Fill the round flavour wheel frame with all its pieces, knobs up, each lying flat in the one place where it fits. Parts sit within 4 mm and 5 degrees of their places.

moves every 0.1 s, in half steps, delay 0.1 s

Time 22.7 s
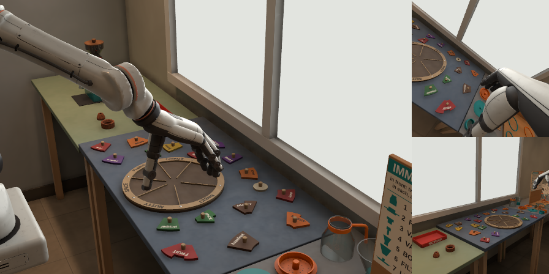C526 R479658521500600500586501551136t521485675i530648677m506649678r482650673l460647646e357557512

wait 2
Ri501500500m501500500r500485502l500497502
Ri503500500m502500500r501441491l502469509
Rm503500500r502417458l509424494
Ri502501500r503433425l510416453
Rr502472437l506450436
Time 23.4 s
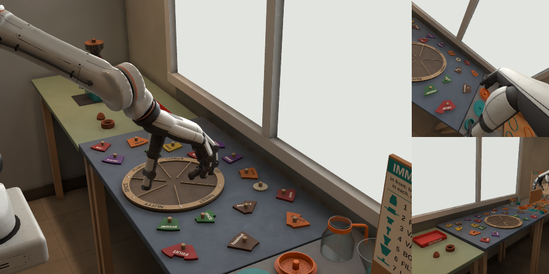C526 R479658521500600500586501551136t521485675i533649677m509649678r484561626l468566635e357557512

Rl501488454
Rl500502481
Ri501499500r500500497
R500498500t500506502i501494501m500494500l501501496
Rt500511501i500490500m500488500
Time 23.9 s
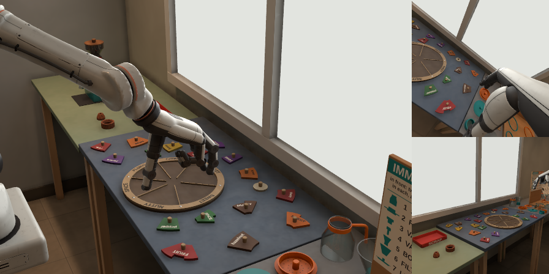C526 R479658521500600500586501551136t521486676i534641679m509647678r485557594l469555586e357557512

Rt500511501i500494499m500488500
Rt500511500i500496498m500488500
Rt500511500i500493499m500488500
Rt500511500i500489500m500488500
Rt500511500i500489500m500488500
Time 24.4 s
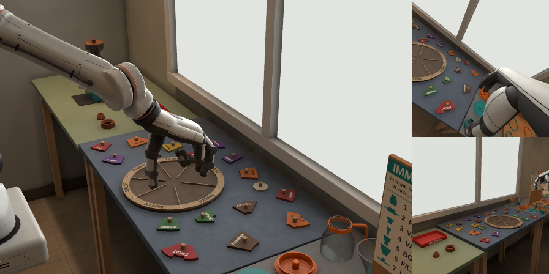C526 R479658521500600500586501551100t522505677i533628678m509626678r486557593l470555585e357557512

Rt500511500i500489500m500488500
Rt500510500i500489500m500488500 B504506500
Rt500509500i500489500m500488500 B511516500
Rt500509500i500488500m500488500 B518528500
Rt500509500i500488500m500488500 B524537500
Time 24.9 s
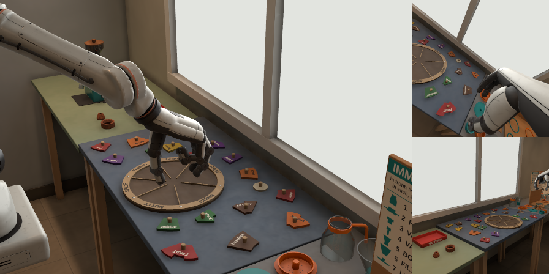C526 R480658528500600500586500551065t521521677i533609678m509606678r486557593l470555585e358557519

Rt500510500i500488500m500488500 B529545500
Rt500510500i500487500m500488500 B533550499
Rt500510500i500487500m500488500 B534552499
R498498501t500511500i500489500m500495500 B533551500
Rt500511500m500496500 B531548500
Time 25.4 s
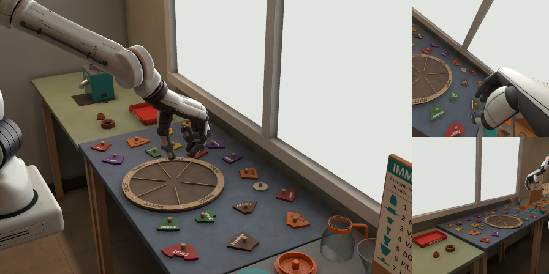C526 R481658560500600500586501551030t522537677i533589678m509588678r486557593l470555585e359557551

Rt500501499i500498499 B528542500
Rt500509497i499494498m500493498r500501499l500500498 B523534500
Rt500502500i500499500m500499500r500501500l501500500 B515523500
Rt500502501r500500501 B508512499
Rt500501501
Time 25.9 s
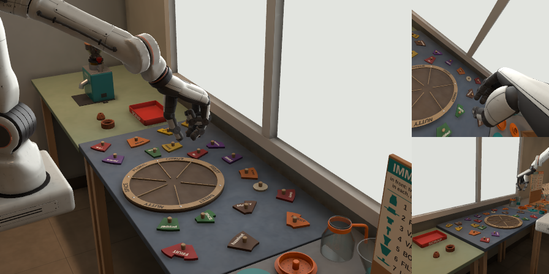C526 R482658579500600499586501551019t522545676i533585678m509585678r486557593l470555585e359557570

Rt500506499i500498500m500498499r500500499l500500499
Rt500502500i500501500m501500500r501500500l500500499
Rm500501500r500500501l501500500
Rr500500501l500500501
hold
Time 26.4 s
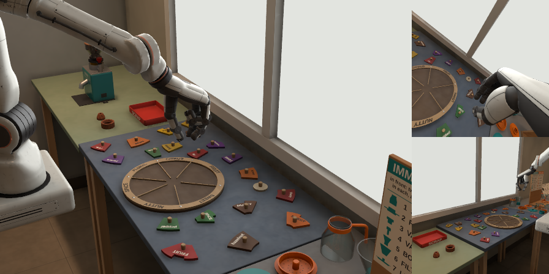C526 R482658578500600500586501551017t522547676i533586678m509586678r486557594l470555585e360557570

hold
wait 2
Re496508501
Re494514500
Re494518500
R500496500e494520500
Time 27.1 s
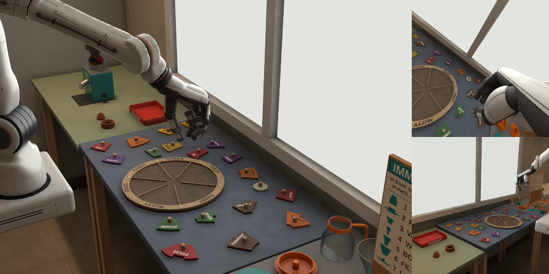C526 R482658579500600500586500551017t522547677i533586678m509586678r486557594l469555585e359560570

Re492522501
Re492526501
Re492530501
R497498499e490534502
Re490536502
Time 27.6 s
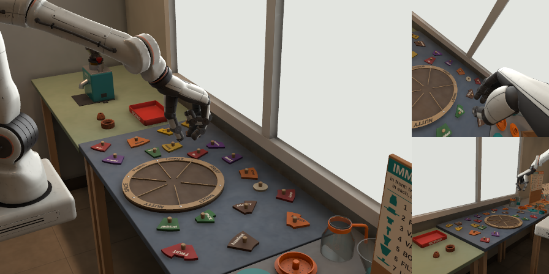C526 R482658579500600500586500551017t522547677i533586678m509586678r486557594l469555585e356567570

Re492540501
Re494540500
Re494542500
Re494542500
Re496542500
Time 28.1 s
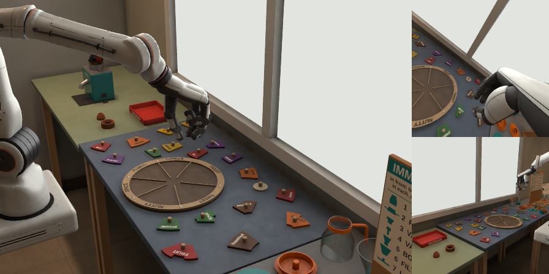C526 R482658578500600500586500551017t522547677i533586678m509586678r486557594l469555585e354579571

Re496542501
Re498542501
Re498542501
Re500540500
R498500501e500540500
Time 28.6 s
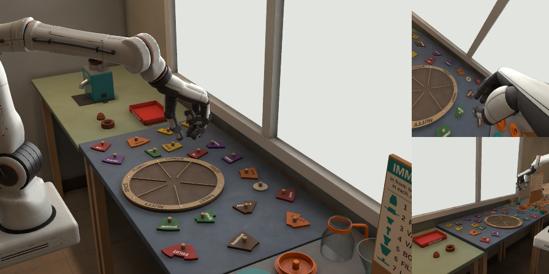C526 R482657578500600499586500551017t522547677i533586678m509586678r486557594l469555585e353590571

Re500540500
Re502540499
Re504540499
Re504540500
Re504540500
